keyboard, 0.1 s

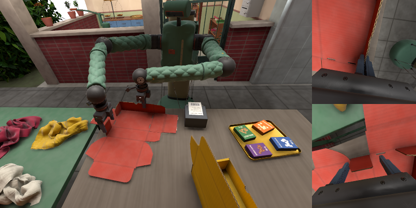R -307 583 552, 0 100 0, 19 0 98, 88. L -109 577 692, -1 100 0, 20 0 98, 3. Base. Camera 635, -4 63 77, 100 6 0

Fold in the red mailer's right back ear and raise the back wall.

R> d1 r6 w7 x1 L> x3
